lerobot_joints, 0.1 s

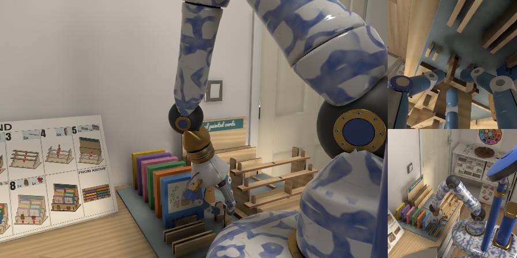R joints -18 31 -7 131 -42 30 51, 392 -31 68, -1 -41 -91, 100 0 -1, 26, tips 0 -21 146, 18 11 147, -18 10 146. Torso joints 585. Base. Camera -114 326 382, 86 -47 -19, -48 -88 -1
{"j1.pos": -18.3, "j2.pos": 31.4, "j3.pos": -7.0, "j4.pos": 130.8, "j5.pos": -42.0, "j6.pos": 30.4, "j7.pos": 50.8, "grip.pos": 18, "thumb_x.pos": 0.0, "thumb_y.pos": -20.7, "thumb_z.pos": 146.4, "index_x.pos": 18.4, "index_y.pos": 10.8, "index_z.pos": 146.5, "middle_x.pos": -17.7, "middle_y.pos": 10.0, "middle_z.pos": 146.1, "t1.pos": 585.1, "forward.pos": 0.0, "left.pos": 0.0, "turn_left.pos": 0.0}

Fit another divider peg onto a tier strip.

{"j1.pos": -18.5, "j2.pos": 32.8, "j3.pos": -8.0, "j4.pos": 131.0, "j5.pos": -43.2, "j6.pos": 28.6, "j7.pos": 51.8, "grip.pos": 18, "thumb_x.pos": 0.0, "thumb_y.pos": -20.8, "thumb_z.pos": 146.4, "index_x.pos": 18.0, "index_y.pos": 10.8, "index_z.pos": 146.5, "middle_x.pos": -17.8, "middle_y.pos": 10.1, "middle_z.pos": 146.0, "t1.pos": 585.2, "forward.pos": 0.0, "left.pos": 0.0, "turn_left.pos": 0.0}
